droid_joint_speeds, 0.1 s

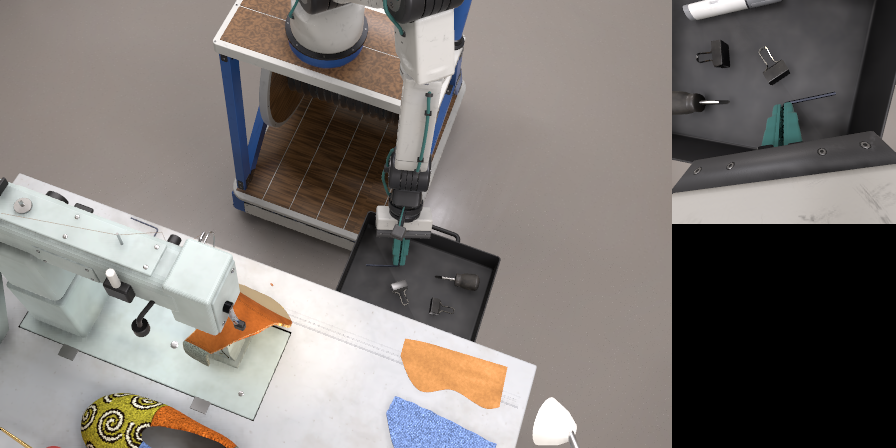R joints -45 42 132 31 -20 -7, 614 289 25, 40 15 -90, 34 -94 0, 3. Camera 1322 344 1499, -44 -13 -89, -36 93 5

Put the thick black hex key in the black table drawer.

[0.01, 0.05, -0.02, -0.05, -0.02, 0.04, 1.00]
